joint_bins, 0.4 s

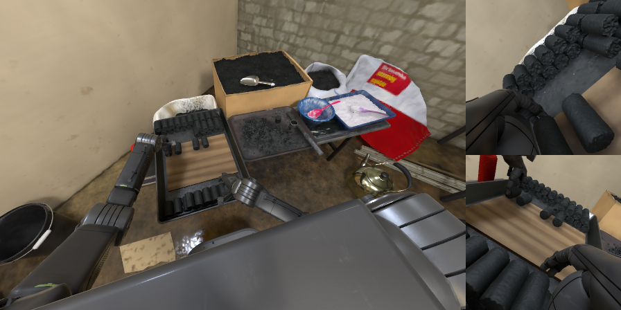R joints -7 25 -40 125 -5 -68 54, 356 -54 66, 0 26 -97, 100 0 0, 72, tips 12 -3 104, 20 82 106, 6 82 105, -8 35 49, -18 35 44. L joints 38 12 -32 58 14 -53 25, 652 162 43, 0 -2 -100, -100 -2 0, 59, tips 12 -3 105, 20 -74 105, 5 -75 105, -8 -34 54, -18 -33 49. Torso joints 474. Base. Camera 120 -21 682, 52 -16 -84, -29 -96 0

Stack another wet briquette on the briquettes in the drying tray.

163 115 137 117 154 106 114 235 128 128 128 128 128 128 128 128 128 128 126 130 129 126 131 91 153 132 220 132 86 149 138 129 127 128 128 129 128 129 130 128 128 128 126 129 128 127 128 128 128 128
